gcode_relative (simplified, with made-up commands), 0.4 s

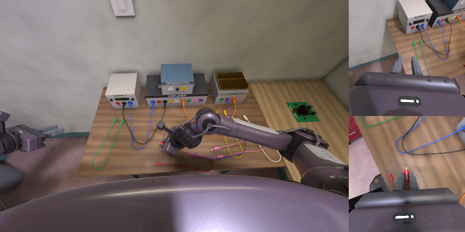R 340 33 885, 20 46 -87, 92 -39 1, 12. L 388 453 987, 65 -31 -70, -42 -91 1, 24. Base. Camera 122 -2 1476, 53 -3 -85, -6 -100 0

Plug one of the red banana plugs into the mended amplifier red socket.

T1 G91 G1 X53.9 Y8.7 Z11.4 A-0.1 B0.1 C-16.3 S0.0
